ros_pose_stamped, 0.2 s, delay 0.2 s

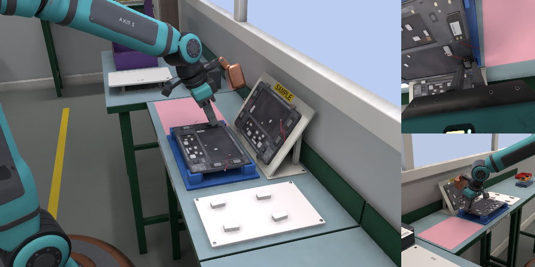R 593 59 47, 32 -13 -94, 26 97 -4, 19. Camera 100 -768 525, 42 77 -48, 87 -49 -3
pose: {position: {x: 0.5928, y: 0.0594, z: 0.0474}, orientation: {x: 0.123, y: 0.977, z: -0.044, w: 0.171}}
gripper: {position: 0.0190}

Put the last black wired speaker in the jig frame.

pose: {position: {x: 0.5919, y: 0.0613, z: 0.0452}, orientation: {x: 0.125, y: 0.978, z: -0.029, w: 0.163}}
gripper: {position: 0.0143}
